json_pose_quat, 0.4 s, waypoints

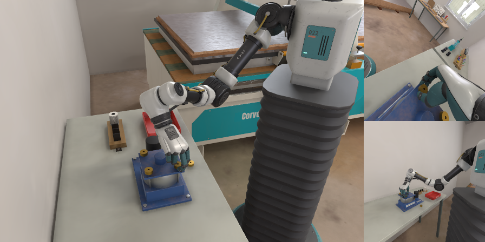R 507 -282 140, -1 0 -100, 38 93 0, 17, tips 18 30 124, 23 61 125, 6 63 125, -10 42 57, -22 41 52. Base. Camera 1114 104 754, -72 -44 -53, -52 86 -1
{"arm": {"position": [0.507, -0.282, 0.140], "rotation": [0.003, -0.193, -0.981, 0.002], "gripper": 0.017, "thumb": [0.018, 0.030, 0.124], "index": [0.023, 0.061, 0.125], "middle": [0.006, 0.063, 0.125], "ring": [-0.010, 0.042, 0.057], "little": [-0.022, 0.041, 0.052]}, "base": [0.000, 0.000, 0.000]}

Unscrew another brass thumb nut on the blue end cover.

{"arm": {"position": [0.511, -0.282, 0.140], "rotation": [0.001, -0.366, -0.931, 0.000], "gripper": 0.027, "thumb": [0.017, 0.024, 0.123], "index": [0.023, 0.067, 0.125], "middle": [0.006, 0.068, 0.125], "ring": [-0.010, 0.041, 0.057], "little": [-0.021, 0.041, 0.052]}}
